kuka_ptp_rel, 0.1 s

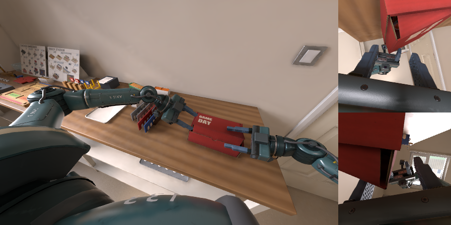R joints 58 49 -73 97 -39 42 -100, 466 -48 110, 4 96 -28, -94 -6 -33, 65. L joints 72 63 -79 117 -72 36 -61, 453 107 144, 26 -80 -55, 92 4 39, 55. Torso joints 398. Base. Head 27 40. Camera 105 38 476, 68 35 -64, 45 -89 0

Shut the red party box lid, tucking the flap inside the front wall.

R: PTP_REL {A1 0.98, A2 -0.10, A3 -1.14, A4 -0.28, A5 0.01, A6 0.65, A7 2.80}
R: GRIP(64.2)
L: PTP_REL {A1 5.66, A2 0.96, A3 -2.62, A4 0.45, A5 -3.87, A6 5.35, A7 5.16}
L: GRIP(66.2)
